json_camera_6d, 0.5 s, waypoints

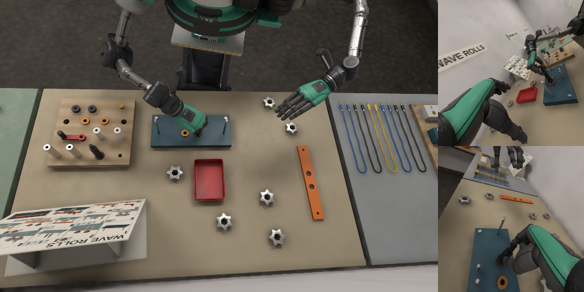R -74 -81 915, 3 17 98, 89 45 -11, 6, tips 15 32 124, 15 61 125, 7 45 62, -10 42 56, -22 42 51. L 231 -122 854, -50 57 65, 68 -20 70, 96, tips 15 12 123, 21 -106 124, 4 -106 125, -13 -107 122, -28 -104 102. Base. Camera 924, 9 -40 -91
{"right": {"position": [-0.074, -0.081, 0.915], "rotation": [0.462, -0.876, 0.140, 0.886, 0.450, -0.110], "gripper": 0.006, "thumb": [0.015, 0.032, 0.124], "index": [0.015, 0.061, 0.125], "middle": [0.007, 0.045, 0.062], "ring": [-0.010, 0.042, 0.056], "little": [-0.022, 0.042, 0.051]}, "left": {"position": [0.231, -0.122, 0.854], "rotation": [-0.530, -0.795, 0.294, 0.683, -0.196, 0.703], "gripper": 0.096, "thumb": [0.015, 0.012, 0.123], "index": [0.021, -0.106, 0.124], "middle": [0.004, -0.106, 0.125], "ring": [-0.013, -0.107, 0.122], "little": [-0.028, -0.104, 0.102]}, "base": [0.000, 0.000, 0.000]}

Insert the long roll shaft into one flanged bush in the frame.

{"right": {"position": [-0.075, -0.077, 0.925], "rotation": [0.462, -0.876, 0.140, 0.886, 0.450, -0.110], "gripper": 0.000, "thumb": [0.017, 0.050, 0.118], "index": [0.018, 0.042, 0.119], "middle": [0.007, 0.045, 0.062], "ring": [-0.011, 0.043, 0.055], "little": [-0.021, 0.041, 0.051]}, "left": {"position": [0.231, -0.122, 0.854], "rotation": [-0.530, -0.795, 0.294, 0.683, -0.196, 0.703], "gripper": 0.096, "thumb": [0.015, 0.012, 0.123], "index": [0.021, -0.106, 0.124], "middle": [0.004, -0.106, 0.125], "ring": [-0.013, -0.107, 0.122], "little": [-0.028, -0.104, 0.102]}, "base": [0.000, 0.000, 0.000]}
